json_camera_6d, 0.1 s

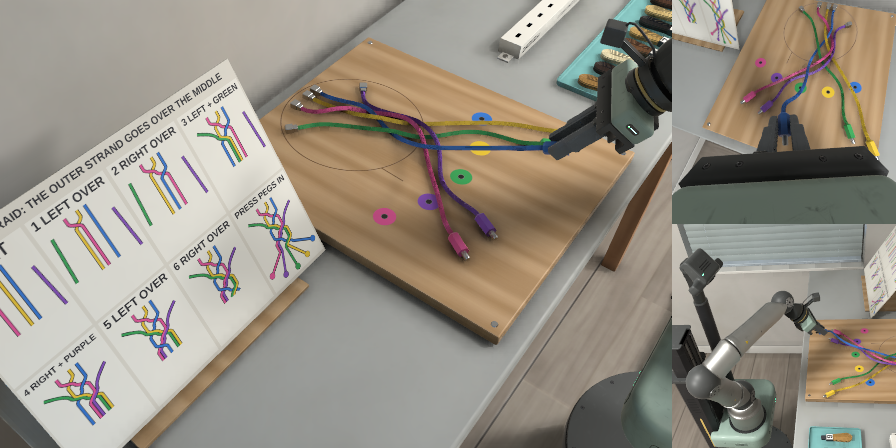R 296 -107 912, -59 40 70, 27 -72 64, 17. Camera 751, 0 -66 -75
{"arm": {"position": [0.296, -0.107, 0.912], "rotation": [-0.761, -0.565, -0.318, 0.265, -0.719, 0.643], "gripper": 0.017}}

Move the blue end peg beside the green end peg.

{"arm": {"position": [0.327, -0.137, 0.940], "rotation": [-0.789, -0.496, -0.362, 0.163, -0.738, 0.655], "gripper": 0.000}}
